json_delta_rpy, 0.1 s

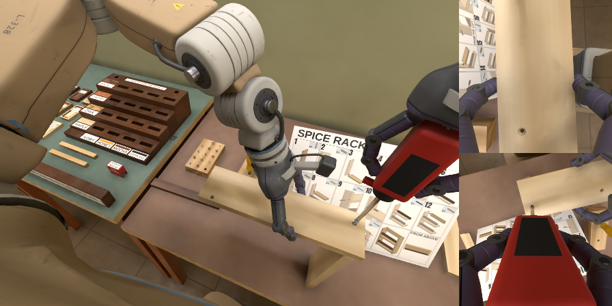R 343 -57 408, -1 4 -100, 11 99 3, 34, tips 0 -27 145, 0 24 146. L 314 37 266, 7 -46 -89, -99 -14 0, 72, tips 0 45 145, 0 -44 146. Base. Camera 86 43 643, 57 35 -74, 52 -86 0

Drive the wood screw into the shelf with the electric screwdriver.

{"right": {"grip": 0.15}, "left": {"grip": 0.46}}
